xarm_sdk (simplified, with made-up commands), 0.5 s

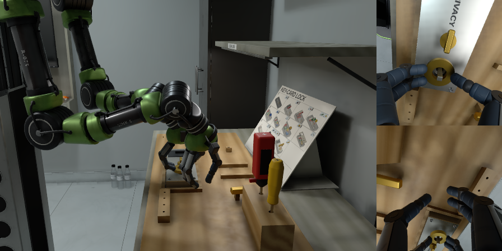R 515 -272 93, 0 0 -100, -91 -42 0, 28, tips 0 -23 145, 12 22 147, -12 22 146. L 467 -128 65, 0 0 -100, 99 14 0, 37, tips 0 27 129, 12 -27 131, -12 -27 131. Base. Camera 439 -1056 465, 5 96 -27, 100 -5 0
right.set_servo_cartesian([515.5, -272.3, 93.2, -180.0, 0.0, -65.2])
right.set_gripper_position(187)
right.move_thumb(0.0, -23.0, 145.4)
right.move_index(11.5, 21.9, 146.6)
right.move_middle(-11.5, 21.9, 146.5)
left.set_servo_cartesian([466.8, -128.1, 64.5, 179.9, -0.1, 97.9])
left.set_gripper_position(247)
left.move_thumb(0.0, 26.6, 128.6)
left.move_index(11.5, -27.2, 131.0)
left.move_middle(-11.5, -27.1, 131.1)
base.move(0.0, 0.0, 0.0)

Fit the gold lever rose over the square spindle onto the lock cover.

right.set_servo_cartesian([515.5, -272.7, 93.0, -180.0, 0.0, -65.2])
right.set_gripper_position(190)
right.move_thumb(0.0, -22.9, 145.6)
right.move_index(11.5, 22.7, 146.7)
right.move_middle(-11.5, 22.3, 146.6)
left.set_servo_cartesian([467.5, -127.2, 63.1, 179.9, 0.0, 98.0])
left.set_gripper_position(146)
left.move_thumb(0.0, 14.9, 123.8)
left.move_index(11.5, -18.1, 127.6)
left.move_middle(-11.5, -17.9, 127.8)
base.move(0.0, 0.1, 0.0)
